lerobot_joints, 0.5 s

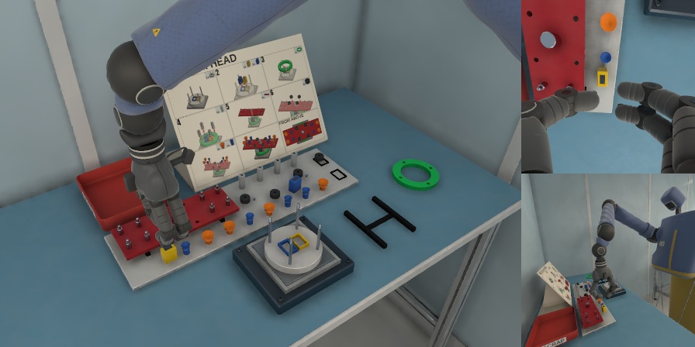R joints 118 -2 -129 92 -49 29 -5, 752 139 105, -4 -1 -100, -99 -14 4, 19, tips 0 -22 158, 15 20 160, -15 20 160. Torso joints 660. Base. Camera 101 261 755, 70 -35 -63, -45 -89 0
{"j1.pos": 118.1, "j2.pos": -1.6, "j3.pos": -129.4, "j4.pos": 92.1, "j5.pos": -49.4, "j6.pos": 28.8, "j7.pos": -4.8, "grip.pos": 13, "thumb_x.pos": 0.0, "thumb_y.pos": -22.1, "thumb_z.pos": 158.4, "index_x.pos": 15.2, "index_y.pos": 19.8, "index_z.pos": 159.8, "middle_x.pos": -15.2, "middle_y.pos": 19.8, "middle_z.pos": 159.8, "t1.pos": 660.4, "forward.pos": 0.0, "left.pos": 0.0, "turn_left.pos": 0.0}

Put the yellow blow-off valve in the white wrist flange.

{"j1.pos": 117.8, "j2.pos": -1.7, "j3.pos": -129.9, "j4.pos": 92.1, "j5.pos": -49.1, "j6.pos": 28.2, "j7.pos": -6.5, "grip.pos": 14, "thumb_x.pos": 0.0, "thumb_y.pos": -22.6, "thumb_z.pos": 159.1, "index_x.pos": 15.2, "index_y.pos": 21.1, "index_z.pos": 160.3, "middle_x.pos": -15.2, "middle_y.pos": 21.1, "middle_z.pos": 160.3, "t1.pos": 660.3, "forward.pos": -0.1, "left.pos": 0.2, "turn_left.pos": 0.0}
